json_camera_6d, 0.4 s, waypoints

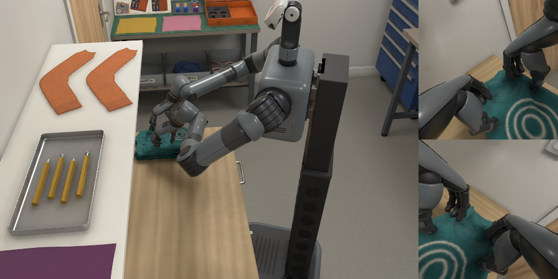R -218 -58 1964, 3 87 50, -98 11 -14, 40, tips 16 19 124, 26 75 125, 6 75 125, -15 75 121. L -196 3 1874, 1 68 74, 100 0 -1, 39, tips 17 -19 123, 26 -74 125, 6 -75 125, -15 -75 121. Base. Camera 1273, -2 -77 -64
{"right": {"position": [-0.218, -0.058, 1.964], "rotation": [0.177, 0.486, -0.856, -0.984, 0.112, -0.140], "gripper": 0.040, "thumb": [0.016, 0.019, 0.124], "index": [0.026, 0.075, 0.125], "middle": [0.006, 0.075, 0.125], "ring": [-0.015, 0.075, 0.121]}, "left": {"position": [-0.196, 0.003, 1.874], "rotation": [0.002, -0.737, 0.676, 1.000, -0.004, -0.007], "gripper": 0.039, "thumb": [0.017, -0.019, 0.123], "index": [0.026, -0.074, 0.125], "middle": [0.006, -0.075, 0.125], "ring": [-0.015, -0.075, 0.121]}, "base": [0.000, 0.000, 0.000]}

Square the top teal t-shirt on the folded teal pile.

{"right": {"position": [-0.216, -0.053, 1.967], "rotation": [0.192, 0.483, -0.854, -0.981, 0.122, -0.151], "gripper": 0.040, "thumb": [0.017, 0.019, 0.124], "index": [0.026, 0.074, 0.125], "middle": [0.006, 0.075, 0.125], "ring": [-0.015, 0.075, 0.121]}, "left": {"position": [-0.194, 0.007, 1.878], "rotation": [0.023, -0.737, 0.675, 1.000, 0.009, -0.024], "gripper": 0.039, "thumb": [0.017, -0.019, 0.123], "index": [0.026, -0.074, 0.125], "middle": [0.006, -0.075, 0.125], "ring": [-0.015, -0.075, 0.121]}, "base": [0.000, 0.000, 0.000]}
